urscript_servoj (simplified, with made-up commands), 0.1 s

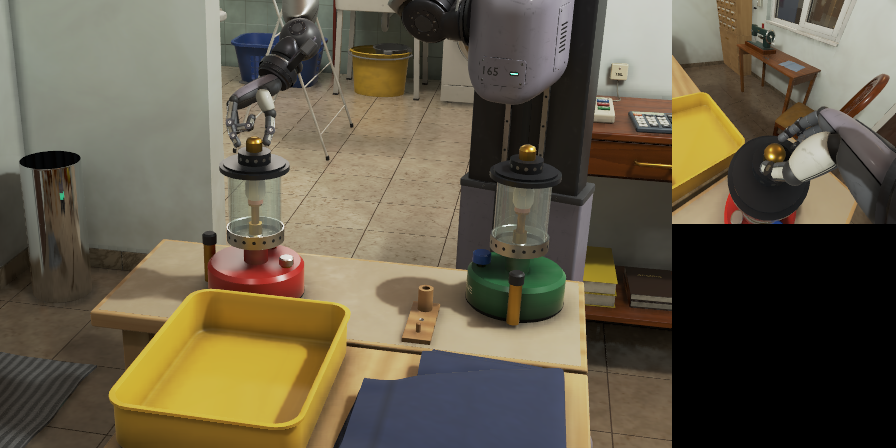R joints 156 43 0 120 39 31 -19, 537 -272 268, 47 38 -80, 62 -78 0, 20, tips 13 17 105, 12 62 106, 6 37 62, -8 34 55. Torso joints 824. Base. Camera 1799 522 720, -83 -42 -37, -46 89 2
servoj([2.7248, 0.7584, 0.0010, 2.0991, 0.6736, 0.5381, -0.3299])
rq_move(191)
set_thumb([0.013, 0.017, 0.105])
set_index([0.012, 0.062, 0.106])
set_middle([0.006, 0.037, 0.062])
set_ring([-0.008, 0.034, 0.055])
set_torso([0.824])
set_base([0.000, 0.000, 0.0000])

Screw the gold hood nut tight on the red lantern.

servoj([2.7255, 0.8485, -0.1058, 1.8648, 0.4259, -0.1151, -0.5914])
